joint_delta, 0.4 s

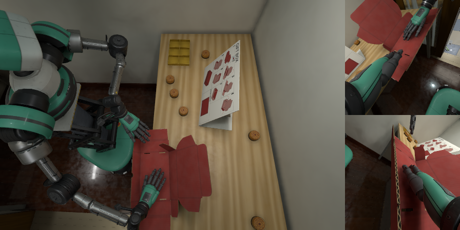R joints 25 42 2 60 88 -85 -96, 483 -417 745, 14 16 -98, 33 92 20, 32, tips 55 104 75, 28 144 93, 4 156 98, -17 145 97, -40 123 85. L joints 77 15 -88 109 48 -73 66, 370 -135 863, -20 -5 -98, -83 53 15, 30, tips 56 -104 75, 27 -144 97, 5 -153 102, -18 -145 97, -40 -122 85. Torso joints 240. Base. Camera 622 -431 1758, -3 40 -92, 100 -1 -3

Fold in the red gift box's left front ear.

R505502481499473508514485t500500500i500493509m501481519r500493508l500499500 L471526433677388450578501t500500500i500500500m500500500r500501500 B500500500
